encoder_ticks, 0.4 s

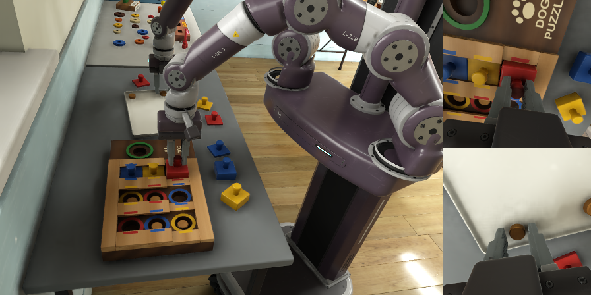R joints 59 37 32 79 0 32 -131, 280 -555 27, 0 1 -100, 95 -32 -1, 33. L joints -41 43 18 75 -1 44 -67, 423 -123 84, 1 1 -100, -95 33 0, 20. Torso joints 640. Base. Camera 701 445 603, -46 -65 -60, -86 50 12
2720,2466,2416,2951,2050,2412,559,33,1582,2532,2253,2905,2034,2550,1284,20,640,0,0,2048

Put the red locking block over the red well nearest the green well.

2721,2470,2418,2949,2050,2408,559,33,1589,2530,2255,2908,2052,2545,1264,10,640,0,0,2048
